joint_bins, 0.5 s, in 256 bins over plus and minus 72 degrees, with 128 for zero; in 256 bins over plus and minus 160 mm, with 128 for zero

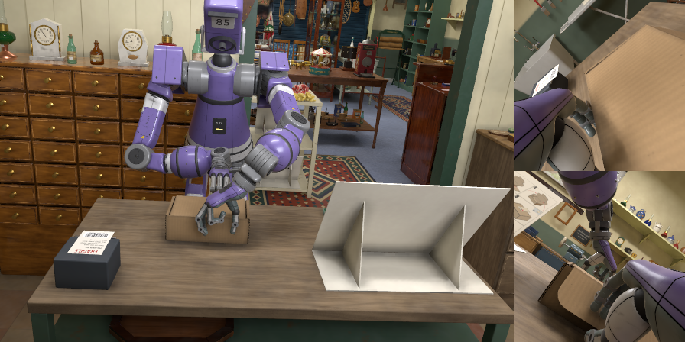R joints 46 20 -80 117 -54 -88 80, 426 23 42, 68 -1 -73, 73 -2 68, 22, tips 15 28 124, 24 66 125, 6 64 125, -10 40 66. L joints 93 12 -66 43 -88 64 113, 639 18 53, 12 1 -99, -9 100 0, 60, tips 14 -10 124, 24 -84 125, 7 -84 125, -10 -40 66. Torso joints 447. Base. Camera 1776 22 630, -94 7 -33, 5 100 7

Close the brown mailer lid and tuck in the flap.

130 128 131 125 133 132 128 60 128 128 128 128 128 128 128 129 128 128 128 128 128 127 128 127 128 128 127 161 129 128 129 128 128 128 128 128 128 128 128 128 128 128 128 128
